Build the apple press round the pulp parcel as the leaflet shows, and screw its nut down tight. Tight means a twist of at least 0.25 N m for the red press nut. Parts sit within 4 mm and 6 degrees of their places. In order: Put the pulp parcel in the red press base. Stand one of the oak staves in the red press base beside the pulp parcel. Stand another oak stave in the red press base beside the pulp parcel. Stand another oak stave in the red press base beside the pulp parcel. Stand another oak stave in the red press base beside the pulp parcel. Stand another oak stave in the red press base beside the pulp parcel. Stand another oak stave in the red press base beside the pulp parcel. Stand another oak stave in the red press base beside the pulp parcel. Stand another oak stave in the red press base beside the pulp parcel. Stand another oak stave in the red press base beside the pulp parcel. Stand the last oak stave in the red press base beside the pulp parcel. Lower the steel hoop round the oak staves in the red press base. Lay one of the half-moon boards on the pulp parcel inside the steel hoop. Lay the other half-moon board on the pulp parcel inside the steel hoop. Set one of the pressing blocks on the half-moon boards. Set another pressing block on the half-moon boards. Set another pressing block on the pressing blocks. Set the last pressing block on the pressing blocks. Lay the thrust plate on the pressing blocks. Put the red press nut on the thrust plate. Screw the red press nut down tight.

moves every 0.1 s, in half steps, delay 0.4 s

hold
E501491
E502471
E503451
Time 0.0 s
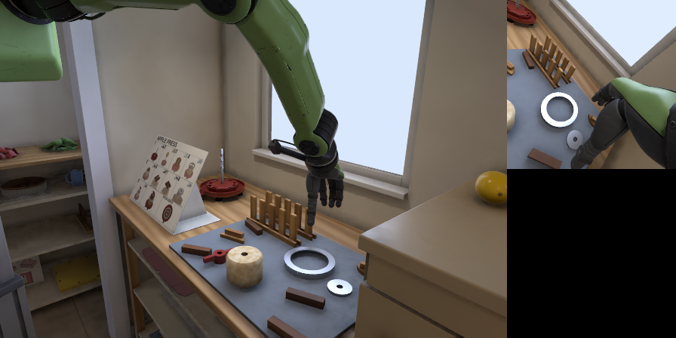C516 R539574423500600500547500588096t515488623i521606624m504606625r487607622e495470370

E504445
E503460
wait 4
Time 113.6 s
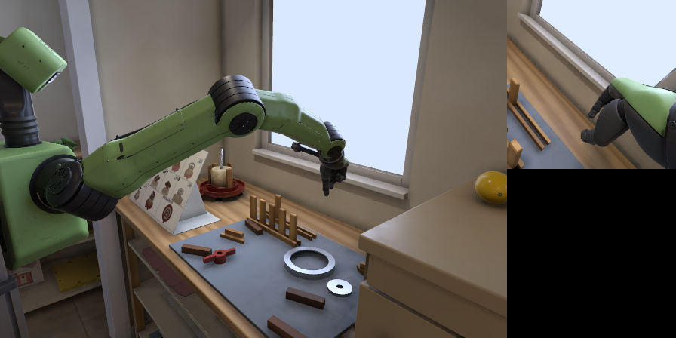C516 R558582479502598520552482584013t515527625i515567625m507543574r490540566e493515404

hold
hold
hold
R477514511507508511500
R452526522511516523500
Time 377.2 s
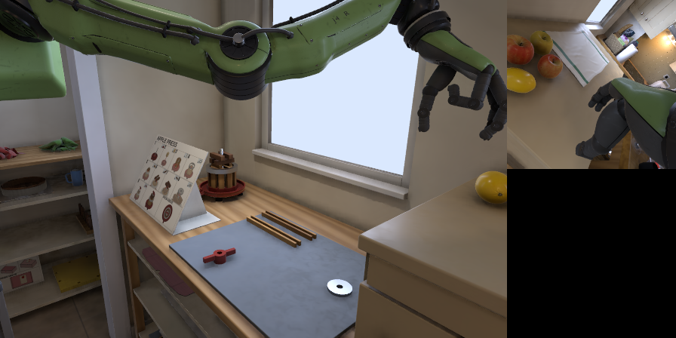C516 R577519371488599488573501432068t515505624i523588626m506588625r490540566e497496381

B500500473
R500500504 B500500481
B500500488
R500500506
hold
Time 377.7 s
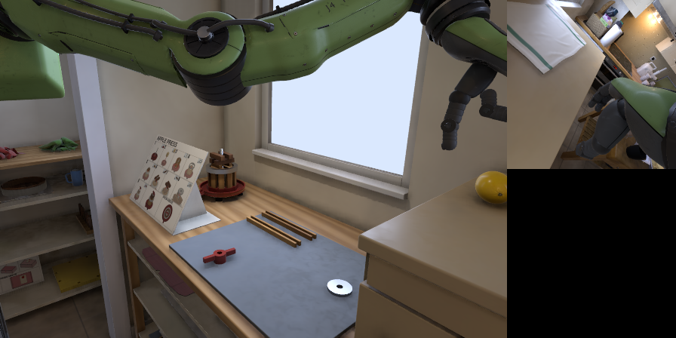C516 R568519341486599490562501422068t515505624i523588626m506588625r490540566e490496361

hold
hold
hold
R493502546498492500500
R487508592496484500500
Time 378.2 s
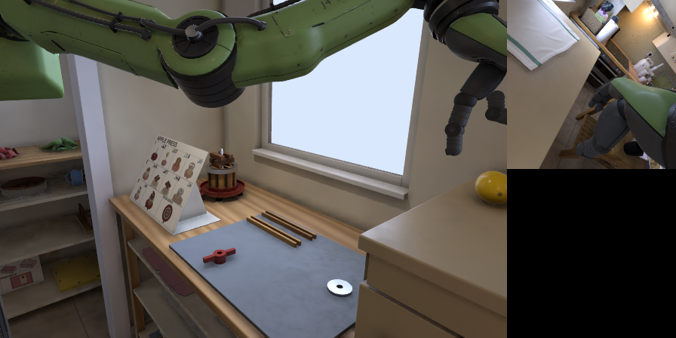C516 R566519336486599491560501420068t515505624i523588626m506588625r490540566e488496357

R478514616494478500500
R470518612496478500500
R464524607498478502500
R462528603500476502500
R462534601502474502500
R464538601504474500500
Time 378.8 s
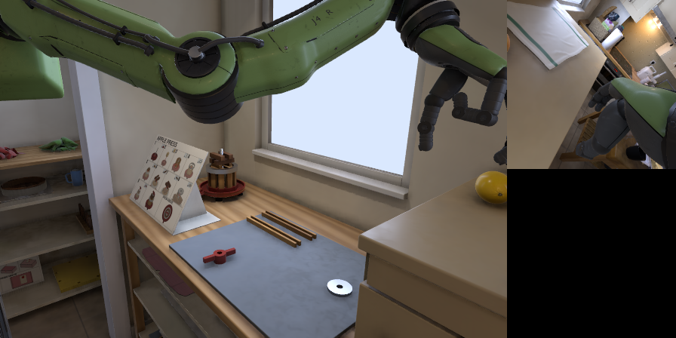C516 R564521351487598487567499426068t515505624i523588626m506588625r490540566e487503360

R468544602506474500500
R472550600508472500500
R478556598508470500500
R485560596510468500500
R493566592510468500500
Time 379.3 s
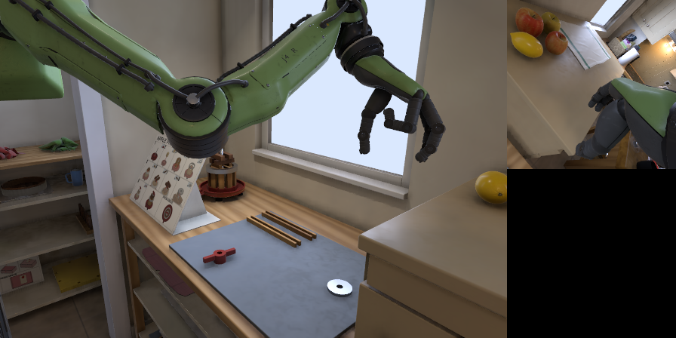C516 R554529377491598484582498442068t515505624i523588626m506588625r490540566e482516366

R499572588512470500500
R505578582510472498500
R513582576510474498500
R519590566510476498500
R523594560508476496500
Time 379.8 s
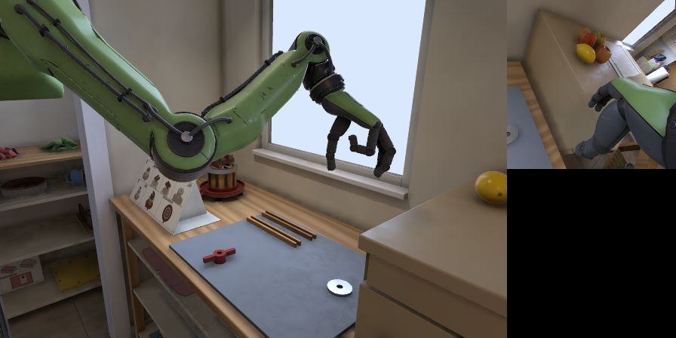C516 R549543402495599489594502467068t515505624i523588626m506588625r490540566e475528376

R521598552508478494500
R519594544508482494500
R512560526504488496500
R506522510
hold
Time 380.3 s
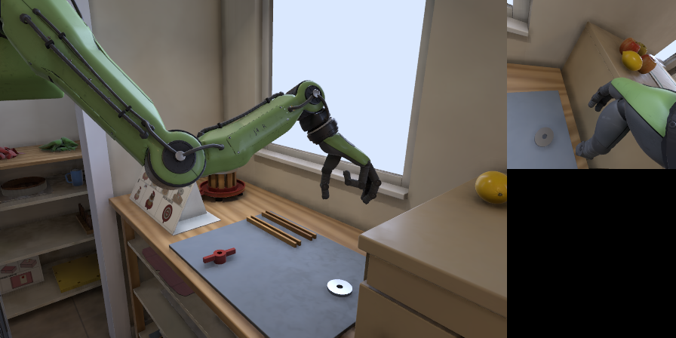C516 R552565420497600496599503490068t515505624i523588626m506588625r490540566e468535386

hold
hold
hold
R500500498
R500500496
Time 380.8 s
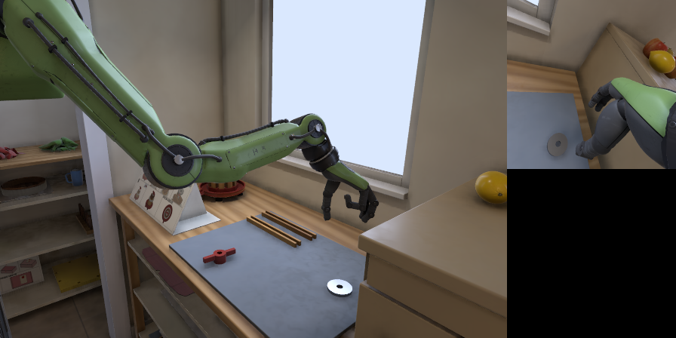C516 R555578427499600499600501499068t515505624i523588626m506588625r490540566e466537390

hold
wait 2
R500502500
R500510500e500512500
R500524500e500526500
R500538500e500538500
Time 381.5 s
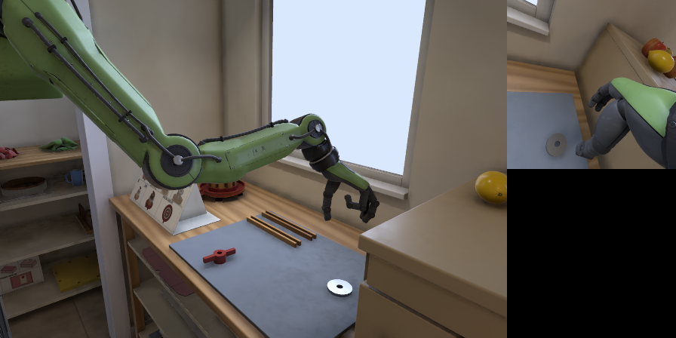C516 R555578426500600499600500499068t515505624i523588626m506588625r490540566e466537389

R502550502e500542500
R500556502e498546502
R500550502e498546500
R500546500e498546500
R500544500e500546500
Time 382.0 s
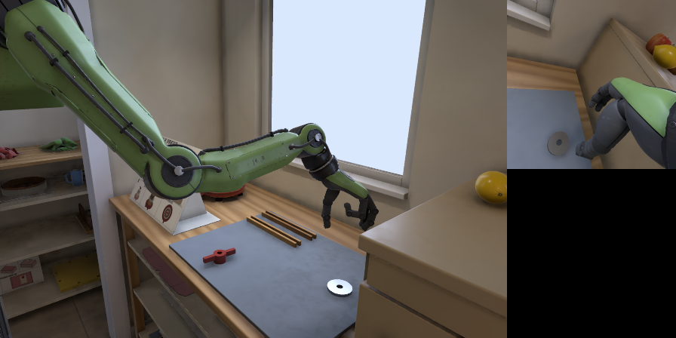C516 R555584426500600499600500499068t515505624i523588626m506588625r490540566e466542389

R500546500e500546498
R500544500e500546498
R500546500e500546500
R500546500e500546500
R500546500e500546500
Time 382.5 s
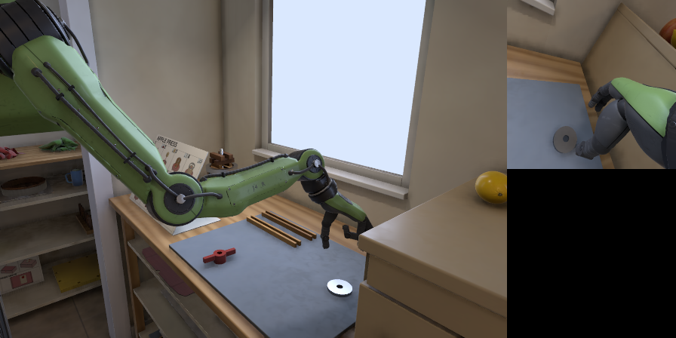C516 R555598426500600500600500499068t515505624i523588626m506588625r490540566e466554390

R500542502e500546500
R498534502e500546498
R498520500e500532498
hold
hold
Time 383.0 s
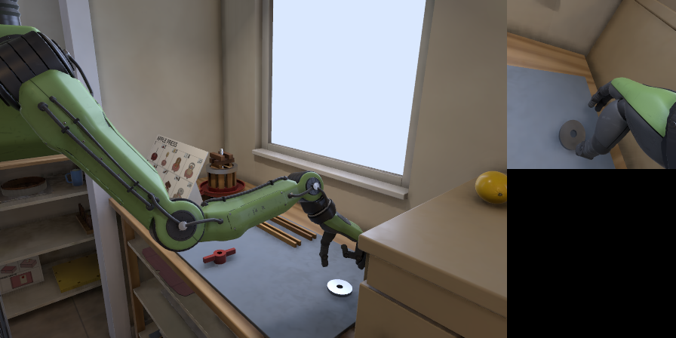C516 R555610426500600499600500499068t515505624i523588626m506588625r490540566e466566390

hold
hold
R500524502
R498546502502498500500
R496548502502496500500
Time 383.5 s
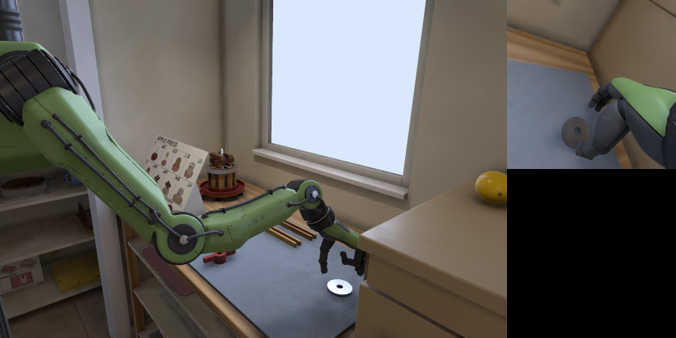C516 R555613426500600499600500499068t515505624i523588626m506588625r490540566e466572389

R498536502
R500528500500498500500
R500522500500498500500
R500512500
hold
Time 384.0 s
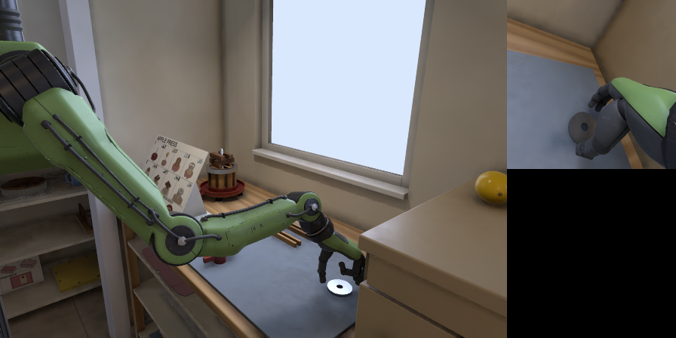C516 R555621426500600500600500501068t515505624i523588626m506588625r490540566e465573390

hold
Rt500505500i500497500m500496500
Ri500496500m500495500
Rt500502500i500501500m500499500
Rt500506500i500498500m500497500r500500499
R496502500t501511500i500495500m500495500r500500497
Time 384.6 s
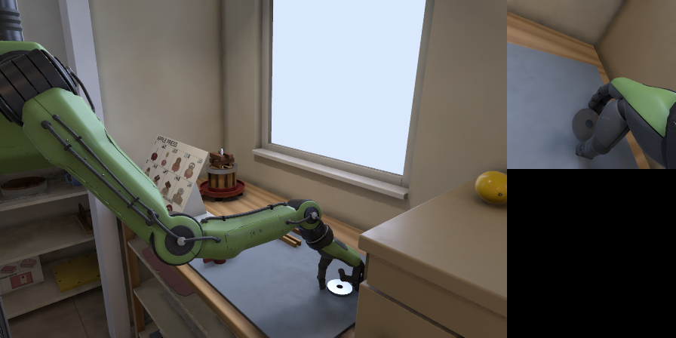C516 R555625426500600500600500502068t515505624i523588626m506589625r490540566e465573391

R486502500t501515499i500492500m500492499
R472502500t500497500i501500500m500499500r500500501
R456502501500498500500t500494500
R444502501500496500500t499493500
R438502501500496502500t500497500i499499499r500500501
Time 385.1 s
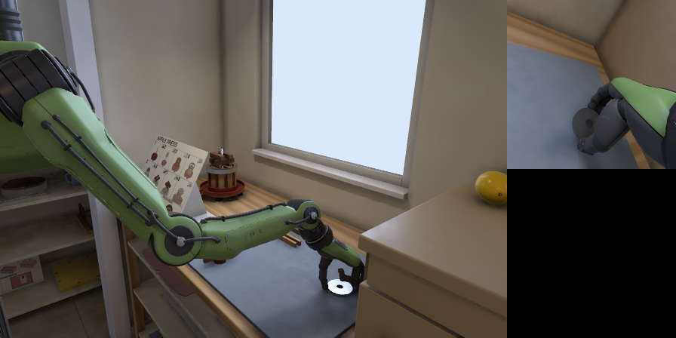C516 R554625426500600500600500502055t515514624i523583626m506584625r490541564e465573390

R434500499500496502500m500498500
R434500501500494502500t500501500m500497500
R434502499500494500500
R434502499500492500500
R432500497500492500500i500499501
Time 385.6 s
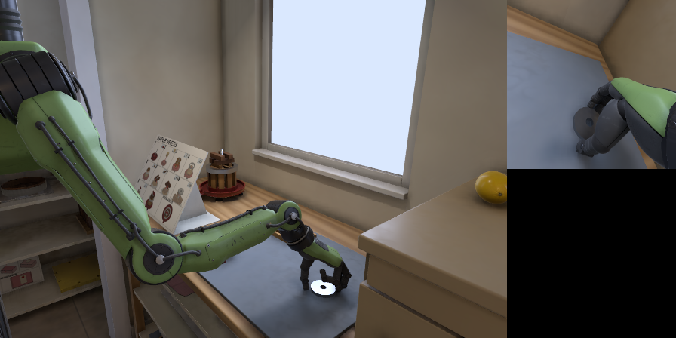C516 R542625426500600500600500504061t515509624i524585625m506585625r490540566e456579384

R432500497500492502500
R434502497500492502500i500498501
R434502495500492502500
R434500493500492500500
R434500493500490500500
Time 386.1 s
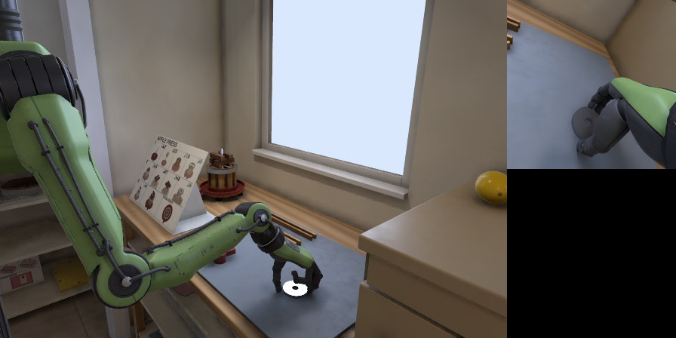C516 R525624424500600501599500511060t515510624i524585625m506584625r490540566e444584376

R434500491500490500500i500498500
R434500491500490500500
R438502489500490502500i500498499m500501500
R446502491500492502500
R454500491500494500500i500498499
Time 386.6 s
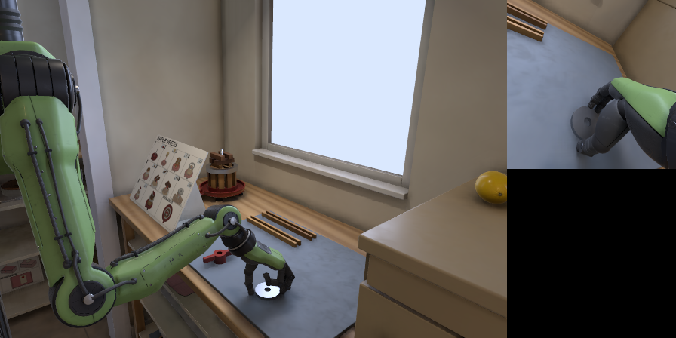C516 R508624422500600501598500519059t515510624i524584626m506583625r490540566e431586368

R462500493500494500500
R472502494500494500500t500498500i500500501m500502500
R482504498500494498500
R492506500502492494500
R496506500502490490500i499499500
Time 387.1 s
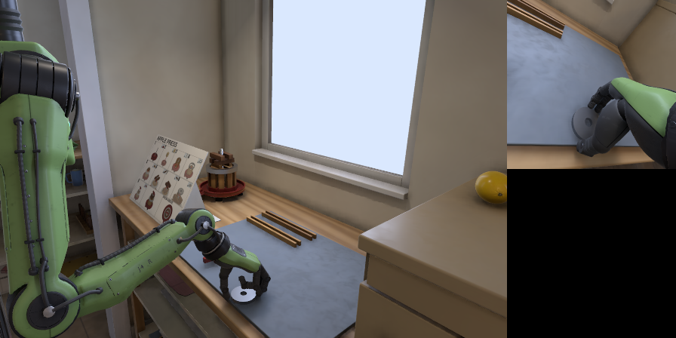C516 R494624419500600501597500526060t515510624i524584625m506584625r490540566e420586360

R496506500502490490500
R496506500502492494500
hold
hold
Rt500504500i500501500m500496500
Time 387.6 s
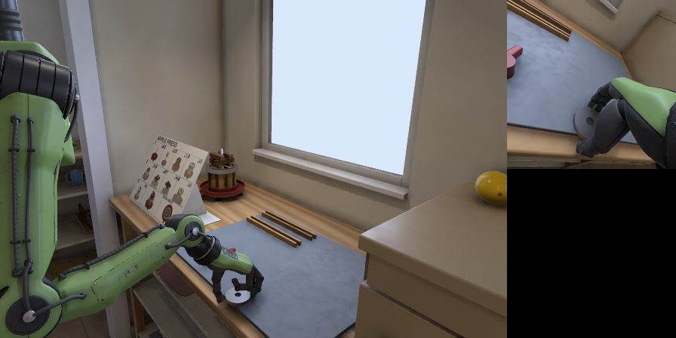C516 R491625418505600502594495533063t515508624i524586626m506586625r490540566e415584356

Rt500505500m500490500
R498502502m500494500
Rt500504500m501500500
Rt500504500
Rt500504500m500502500
Rt500499500m500500501
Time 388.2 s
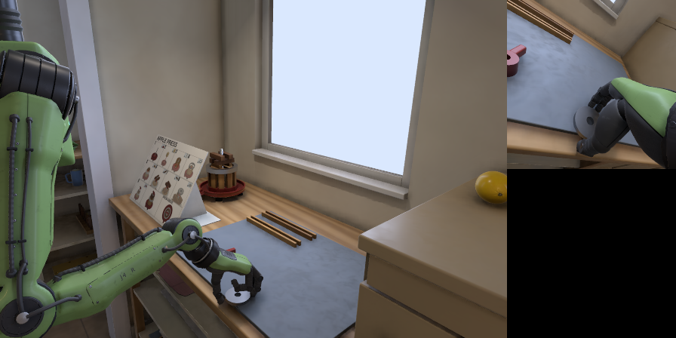C516 R491625418507600503593492535061t515510624i523587626m506585625r490540566e414584354

Rt500504500i500498500m500497500
Rt500509499i500495500m500494500r500500497
Rt501514498i500493500m500492499
Rr500500497
Rt501513498i500493500m500490499r500500497
hold
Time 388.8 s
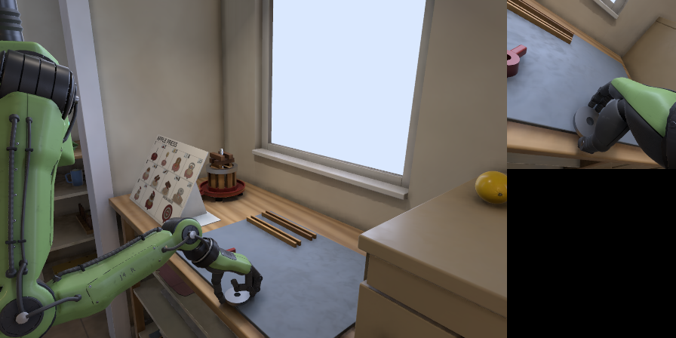C516 R491625418507600503593493535056t515515625i523586626m506585625r490540566e414584354

Rr500500497
Rr500500497
R498500502
R498488502500502502500r500501497
R500470498500504500500
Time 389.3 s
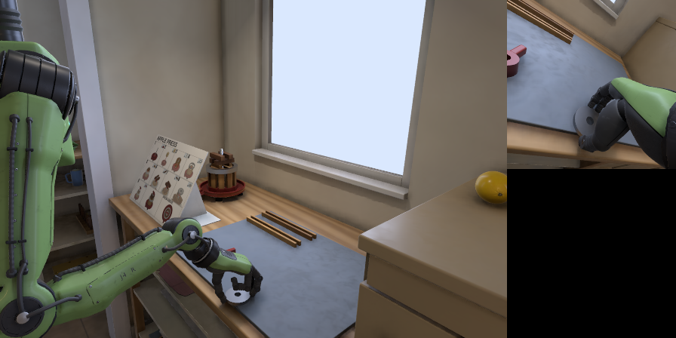C516 R491625418507600503593493535053t515517624i524585626m506584625r490541561e414584354

R508444476498508496500
R517430450494514494500t501514498r500501499
R525426430492516490500
R529428422492514486500
R533424429492510484500
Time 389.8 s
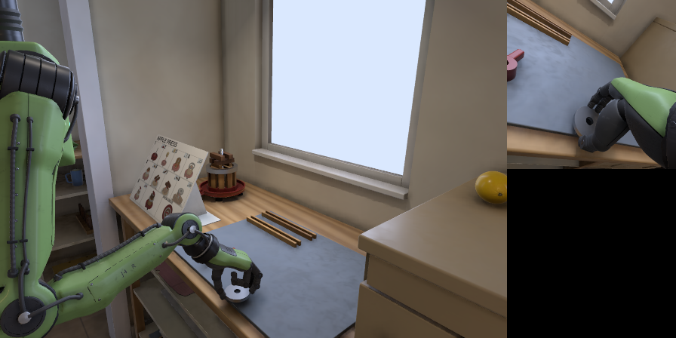C516 R491621418507600503594493533053t515516624i524584626m506583625r490541557e415584354

R533420445496504482500
R532424471502498482500
R532432492506492484500
R534438503508490488500
R534450513508488492500
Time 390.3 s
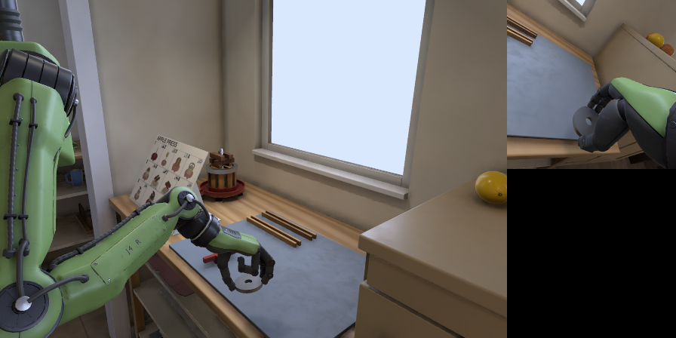C516 R499602400518598496596483523053t516516624i524584626m506583625r490542556e431567332

R532464520510486496500
R528474526510486500500
R528476530510484502500
R537478541514478504500
R551480545518472508500
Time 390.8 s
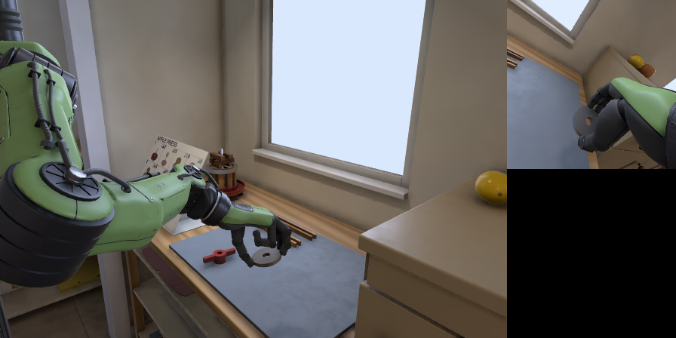C516 R508587400529596504591471529053t516516624i524584626m506583625r490542556e455531319

R563478541518470512500
R570474529518470516500
R578464515516470518500
R580452499514470518500
R580440481512474518500
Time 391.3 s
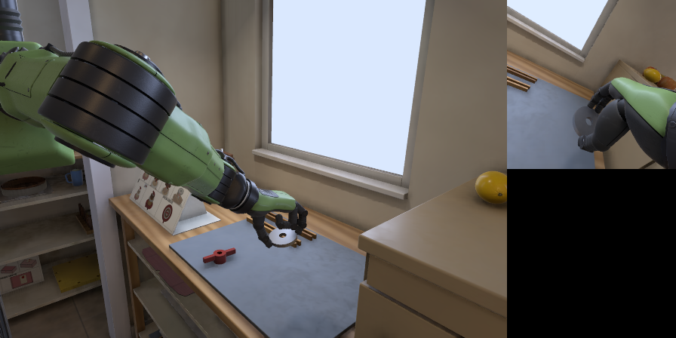C516 R518581410522595521586471543053t516516624i524584626m506583625r490542556e470506326

R575430467510476518500
R567422455508480516500
R555416449506482512500
R545416443504484510500
R537416439502486510500
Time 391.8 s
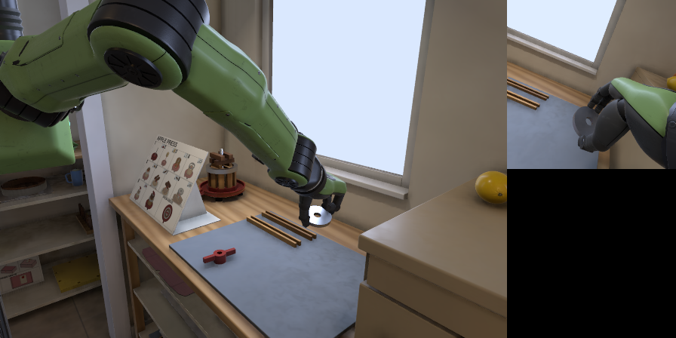C516 R537570411498594535577479561053t516516624i524584626m506583625r490542556e478489336

R529416434502488508500t499514498i499494500m501492499r500501500
R521414434500490508500
R515414432500492506500
R509416430500494506500
R501416430498494504500
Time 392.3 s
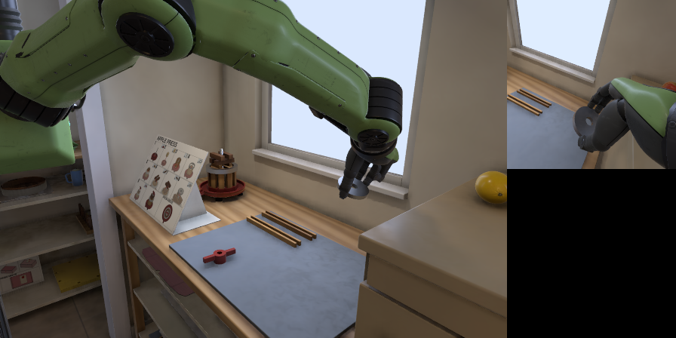C516 R550548396483591537569484571053t516516624i524584626m506583625r490542556e479482340

R497418428498494504500t502514498i499494499
R493418428496496502500
R487420428
R485420428494500500500
R483422426492504498500
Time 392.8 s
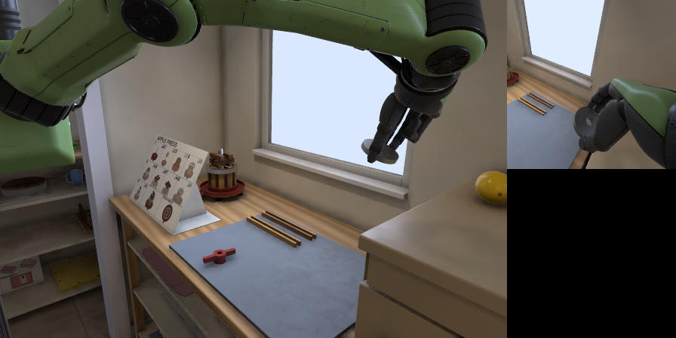C516 R553526378476590536565487575053t514516624i524584626m507584626r490543556e479479342

R483424424490508494500
R487432426486512490500
R503468436480514488500
R521510448476512486500
R533552448478510486500
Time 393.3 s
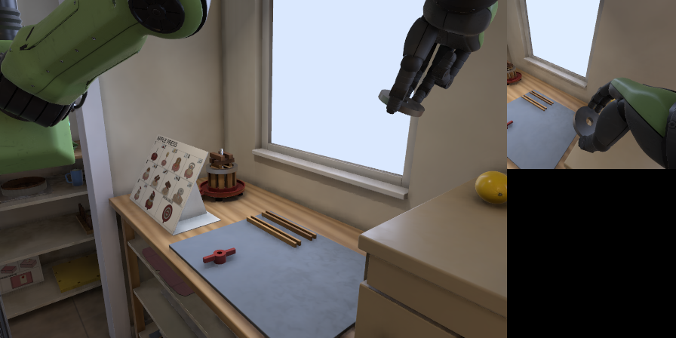C516 R550505358478592532566490575053t515516624i524584625m507583626r490543556e480476345

R535574443482510486500
R523580432486508488500
R509570424488508486500
R501530414486514482500
R497490412486518478500
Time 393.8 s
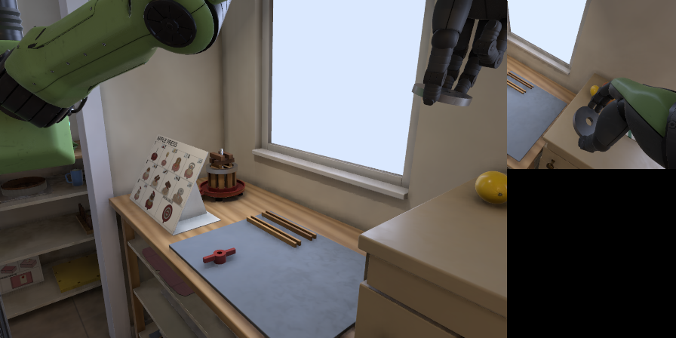C516 R554505342492598518572493569053t515516624i524584625m507583626r490543556e483480348

R497478444490514484500
hold
R500498500
hold
hold
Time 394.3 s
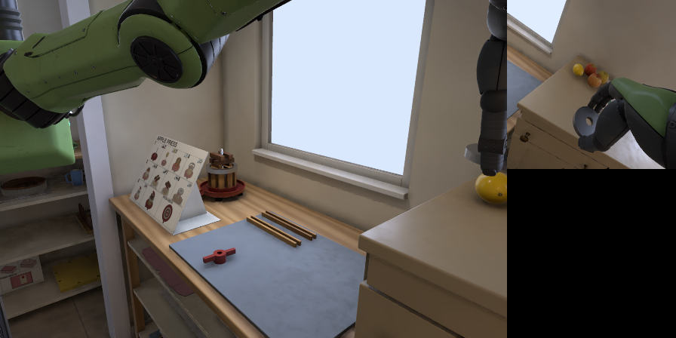C516 R558515320509599507578489561053t515516624i524584625m507583626r490543556e482489342

hold
Rt502514498m499492498 B500500501
B500500506
B500500513
B500500521
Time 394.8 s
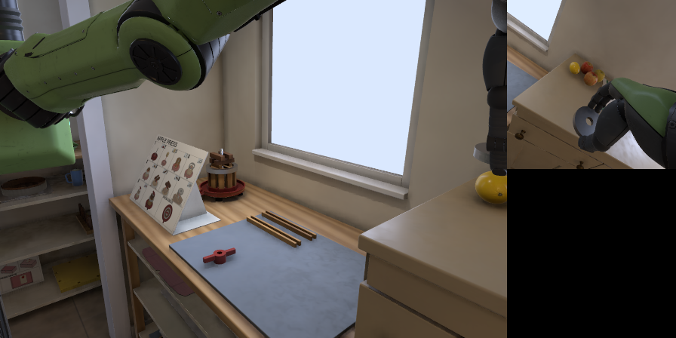C516 R558514320510599506579489560053t515516624i524584625m507583626r490543556e482489342

R500498504 B500500528
R500498506 B500500535
B500500542
R500498504 B500500548
Rt499514498m501493499 B500500554
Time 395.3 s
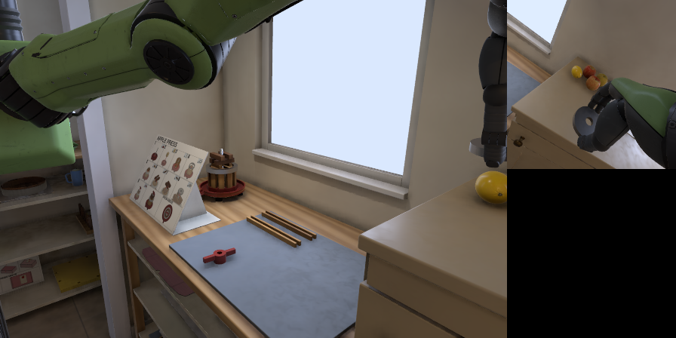C516 R561514327509599507576488564053t517516625i523584625m506583625r490543556e484489345

R499498504 B500500560
B500500565
B500500569
B500500573
B500500578
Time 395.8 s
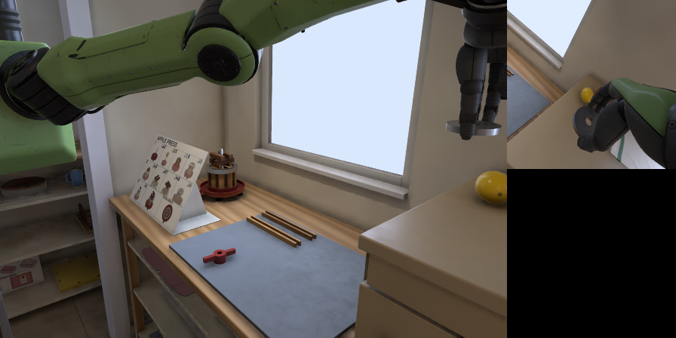C516 R573514360508599508565489575053t516516624i523584625m506583625r490543556e493489363

B500500581
R498496504 B500500583
B500500585
B500500588
B500500589
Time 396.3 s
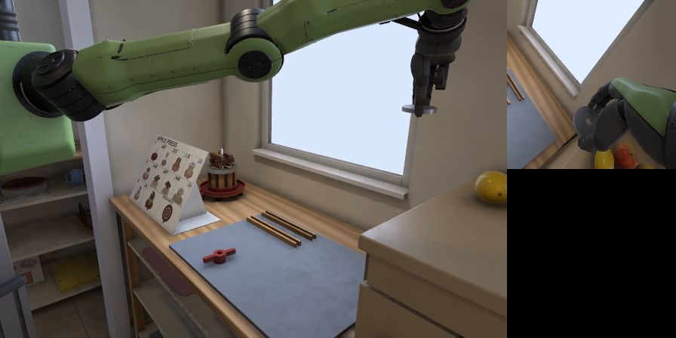C516 R580514414505599510543489590053t516516624i523584625m506583625r490543556e502489395

R497498500 B500500589
B500500588
B500500587
B500500586
B500500584
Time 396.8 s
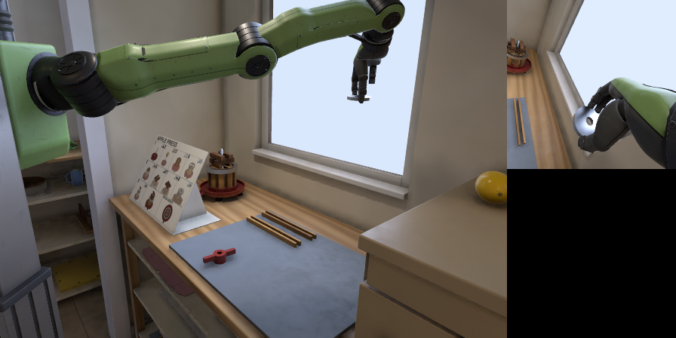C516 R571514472502599511516489598053t515516624i523584625m506583625r490543556e501489436

B500500581
B500500578
R498498496 B500500575
B500500570
B500500565
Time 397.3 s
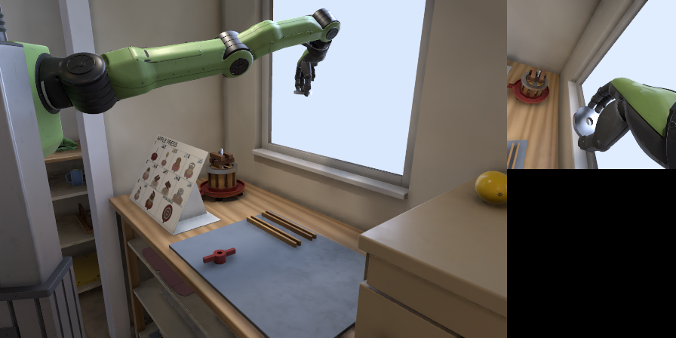C516 R539514535499599511482489598053t515516624i523584625m506583625r490543556e488489474

B500500560
B500500554
B500500548
R501498496 B500500542
B500500536
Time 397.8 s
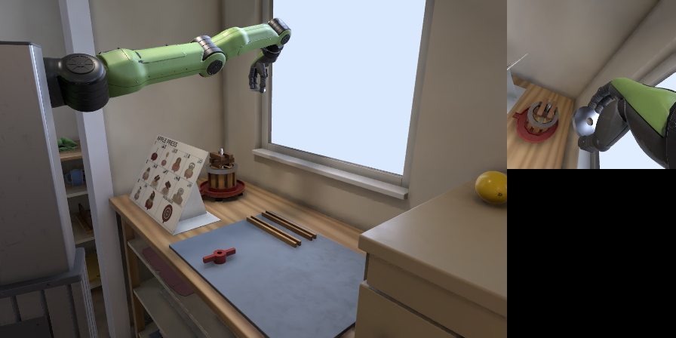C516 R503514573496599510458489590053t516516624i523584625m506583625r490543556e468489501

B500500528
B500500521
B500500514
R502498496 B500500507
hold
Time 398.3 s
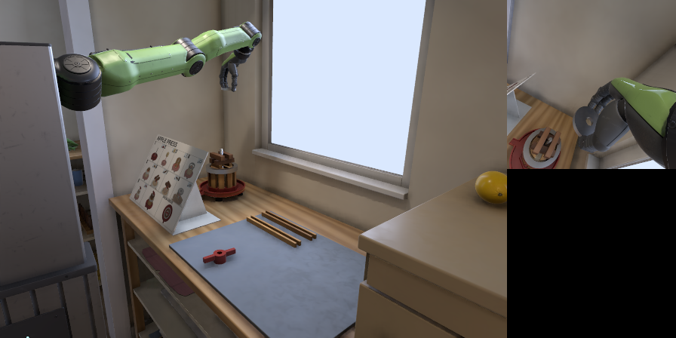C516 R476514591494599510444489582053t516516624i523584625m506583625r490543556e451489516

hold
R500498498
hold
hold
R498500498
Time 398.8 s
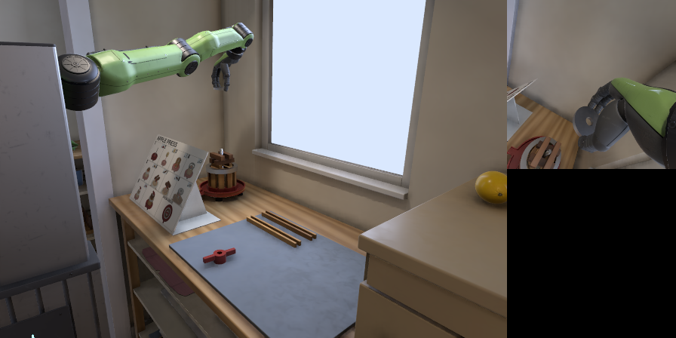C516 R470514594494599510441489580053t515516624i523584625m506583625r490543556e447489519

R500508498e500510500
R500522498e500524500
R498536500e500538500
R498548500e500544500
R498554500e502548500
R498552498e502548500
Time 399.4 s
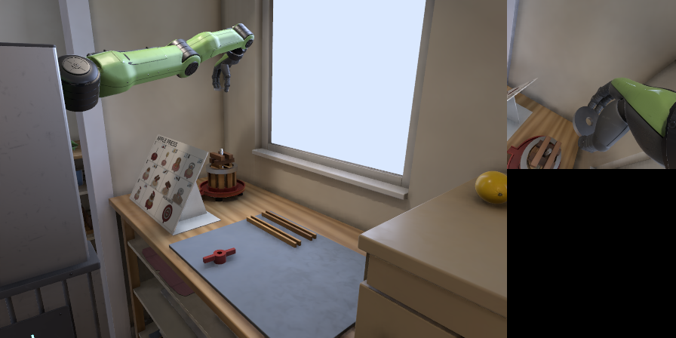C516 R470516594494599510441489580053t516516624i523584625m506583625r490543556e447490519

R498548498e500546500
R498546496e500546500
R498546498e500546500
R498546498e500546500
R498544498e500546500
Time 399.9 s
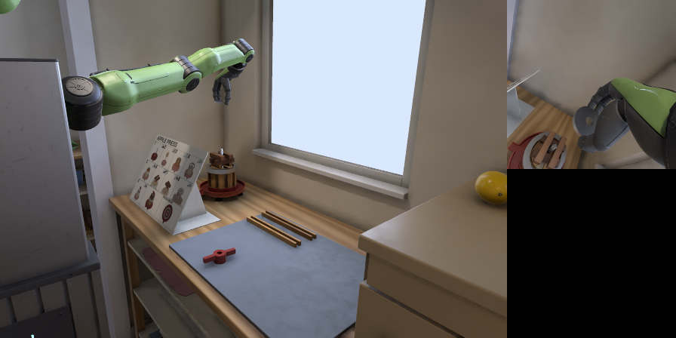C516 R470529595494599509441489580053t515516624i523584625m506583625r490543556e447502519

R498540498e498544500
R498530498e496540502
R498516498e498524502
hold
hold
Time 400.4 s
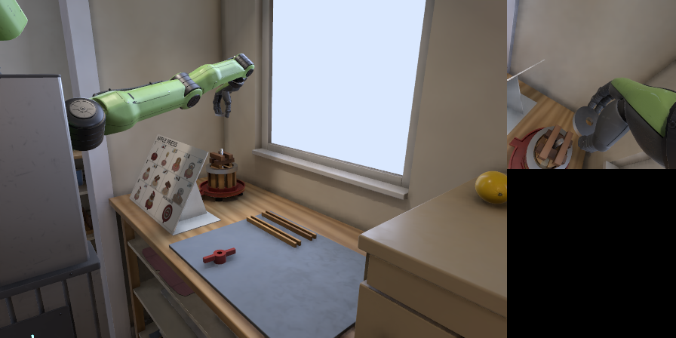C516 R470541594494599509441489580053t515516624i523584625m506583625r490543556e447514519

hold
hold
R500536506498498500500
R498570512496498500500
R496590514494496500500
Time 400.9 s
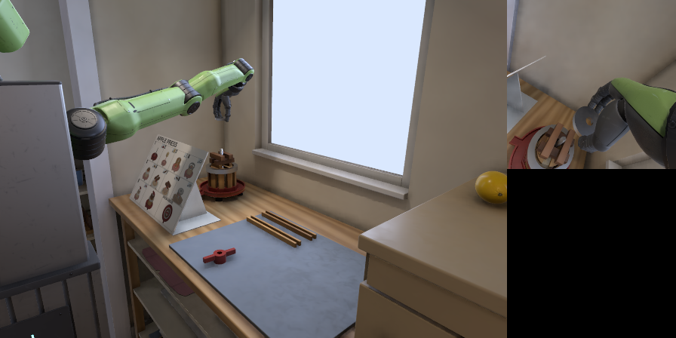C516 R470544594494599510441488580053t516516624i523584625m506583625r490543556e447520519

R494588512
R492588506496496498500
R490580502
R494552500498498500500
hold
